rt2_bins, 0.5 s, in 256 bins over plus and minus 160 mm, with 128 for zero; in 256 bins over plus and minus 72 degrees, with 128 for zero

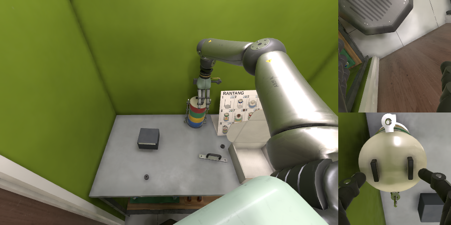R 644 -475 1061, 0 0 -100, -92 39 0, 74, tips 0 -50 146, 23 89 139, 0 41 147, -23 89 139. L 163 196 815, -22 0 -98, -56 82 12, 126, tips 0 76 145, 23 -74 147, 0 -74 147, -23 -74 147. Base. Head -24 46. Camera 128 -35 1602, 63 -28 -72, -41 -91 0

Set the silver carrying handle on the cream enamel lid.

0 59 140 142 128 128 122 147 128 140 128 128 128 128 128 119 128 128 128 128 128 128 128 128 128 128 0 128 128 128 128 128 128 128 128 128 128 128 128 128 128 128 128 128
